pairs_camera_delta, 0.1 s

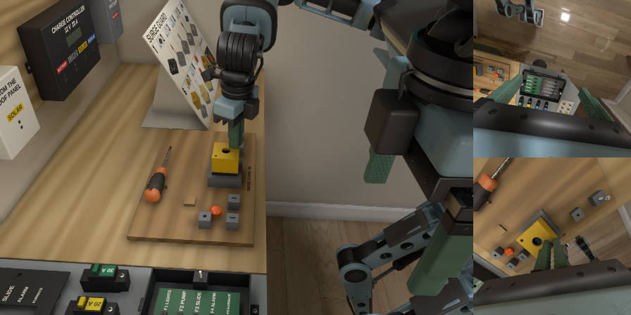R -2 -37 808, -2 78 62, 49 -53 69, 8. L 137 51 307, -2 79 62, -1 62 -79, 110. Base. Camera 578, 2 -79 -62

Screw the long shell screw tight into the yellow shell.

R: position x=+0 y=+0 z=+0 rotation rx=-0.9 ry=+22.4 rz=+18.2 grip=-8 | L: position x=+0 y=+0 z=+0 | base forward=+0 left=+0 turn_left=+0.0
